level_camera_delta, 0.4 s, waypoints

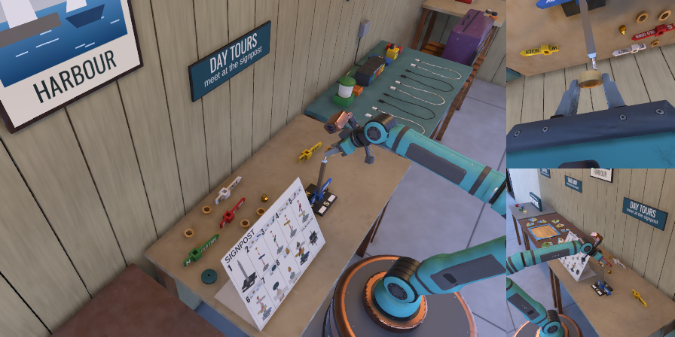R 306 918 1050, -52 76 39, -60 0 -80, 37. Base. Camera 1203, 1 70 72, 100 -2 0

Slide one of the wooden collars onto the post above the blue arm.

R484653499500500500490 B500500500
